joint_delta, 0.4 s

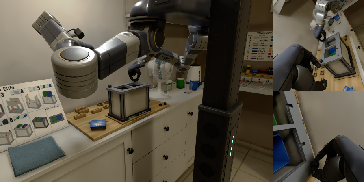R joints 37 59 -84 118 22 -91 30, 472 -103 223, 23 -33 -92, 87 50 4, 6, tips 15 32 124, 16 61 126, 7 44 67, -9 40 60, -21 38 55. L joints 96 77 -69 105 132 -86 -58, 342 286 354, 10 -30 -95, -29 90 -31, 17, tips 15 -24 124, 16 -70 125, 7 -43 74, -10 -40 66, -21 -39 59. Torso joints 667. Base. Camera -317 658 449, 69 -67 -27, -70 -71 -2

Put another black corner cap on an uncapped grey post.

R500499499499499501500508t500493500i499507500m500500501r500500500l500501500 L500500500500500500500501t500500500i500500500m500500500r500500500l500500500 B500500500
